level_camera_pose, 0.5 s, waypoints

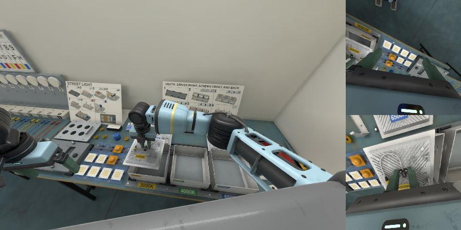R -136 504 328, -4 100 -5, 99 4 -13, 23. L -368 371 150, 0 100 1, -99 0 -13, 110. Base. Head -8 42. Camera 638, 0 67 74, 100 0 0
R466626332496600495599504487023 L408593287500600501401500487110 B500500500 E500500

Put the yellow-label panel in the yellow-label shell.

R471626327491599489599508488000 E499499
